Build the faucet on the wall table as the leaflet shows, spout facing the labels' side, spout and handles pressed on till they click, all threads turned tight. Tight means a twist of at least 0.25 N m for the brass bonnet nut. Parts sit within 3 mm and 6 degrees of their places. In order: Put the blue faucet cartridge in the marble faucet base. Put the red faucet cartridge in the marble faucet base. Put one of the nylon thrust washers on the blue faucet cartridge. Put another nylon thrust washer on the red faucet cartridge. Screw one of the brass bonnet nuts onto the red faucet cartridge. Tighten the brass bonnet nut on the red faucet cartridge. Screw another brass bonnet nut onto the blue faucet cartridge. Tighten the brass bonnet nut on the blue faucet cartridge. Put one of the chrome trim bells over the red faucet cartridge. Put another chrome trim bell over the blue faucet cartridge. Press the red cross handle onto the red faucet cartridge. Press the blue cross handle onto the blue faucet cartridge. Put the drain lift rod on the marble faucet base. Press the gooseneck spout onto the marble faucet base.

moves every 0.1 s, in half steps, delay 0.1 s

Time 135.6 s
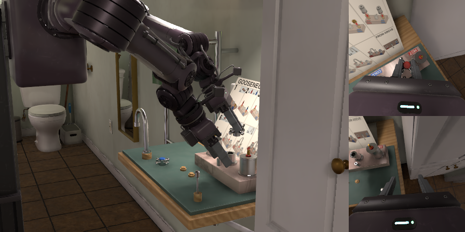C514 R531590509554582518532500405061e474501428 L551587567552584488476501403022e468504629

L517516448498516500500
L506522483
L498516500500502498500
hold
hold
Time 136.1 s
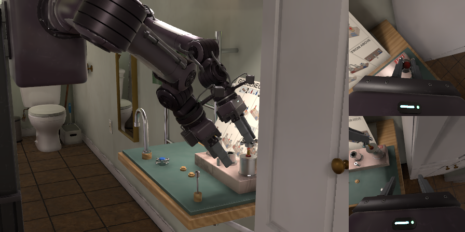C514 R531590509554582518532500405061e474501428 L557591554551584481464501407022e471507618

hold
hold
L498502502500498502500
L500506502
L498506502498498500500
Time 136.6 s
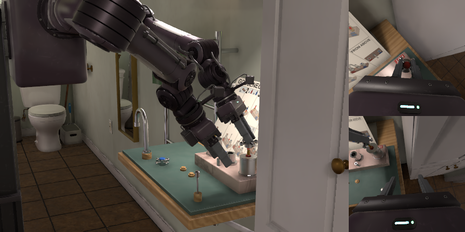C514 R531590509554582518532500405061e474501428 L557592554550584481464500407022e471508618

L495506503
L497508504
L498508502
L496508499
L496510501
